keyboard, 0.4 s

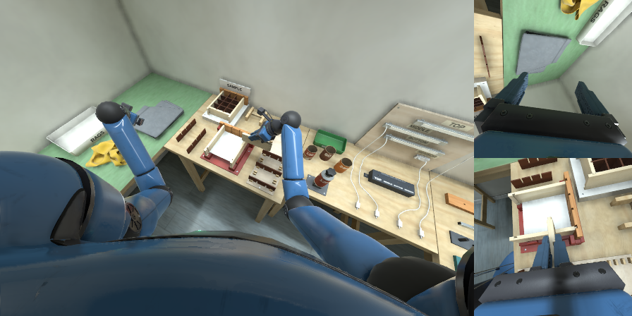R 76 607 491, -56 78 29, 47 0 88, 11. L -485 510 533, -36 67 65, -83 -55 11, 94. Base. Camera 771, 0 85 52, 100 0 0

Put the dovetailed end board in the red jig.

R> a103 r8 s20 l1 x11
